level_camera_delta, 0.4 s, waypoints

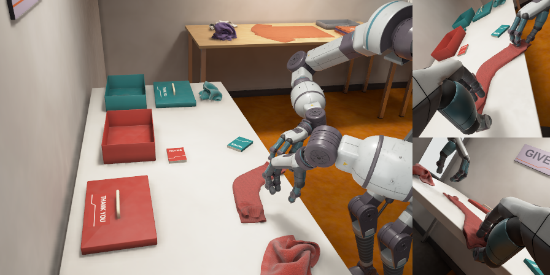R 299 778 1261, -45 82 -35, -65 -57 -49, 23, tips 21 37 153, 30 81 154, 6 80 154. L 252 692 955, -1 100 0, 63 1 -78, 41, tips 22 -27 153, 29 -89 155, 6 -89 154. Base. Camera 789, 1 47 88, 100 -2 0

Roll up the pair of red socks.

R501498500505500495490t500504500i500494500m500495500 L500500500500500500499t500500500i500500500m500500500 B500500500
